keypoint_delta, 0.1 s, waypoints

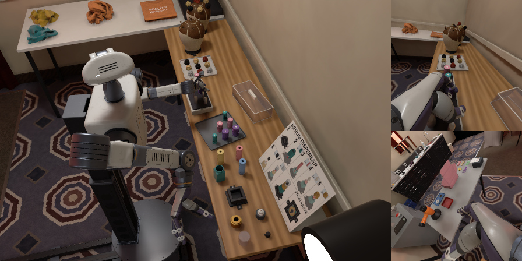R -49 1006 502, 63 51 -58, -77 41 -49, 96, tips 15 -12 123, 21 106 124, 4 106 125, -13 107 122, -28 104 102. L -7 1308 1549, 63 73 25, 36 0 -93, 21, tips 16 -22 124, 16 -73 125, 6 -43 74, -10 -40 65, -21 -39 59. Base. Camera 1439, -4 74 68, 100 5 0

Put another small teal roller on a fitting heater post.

R500500500 L528509463501500482514500475t500497500i500502500m500500501r500500501l500500500 B500500500
